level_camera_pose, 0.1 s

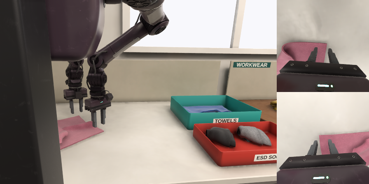R -176 345 753, 0 100 0, -65 0 -76, 36. L -329 344 907, -1 100 0, 78 0 63, 36. Base. Camera 1210, 0 25 97, 100 -2 0
R456586438500600500435500424036 L418586477499600500578500563036 B500500500

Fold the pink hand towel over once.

R456590438500600500435500424036 L418590476500600499578500563036
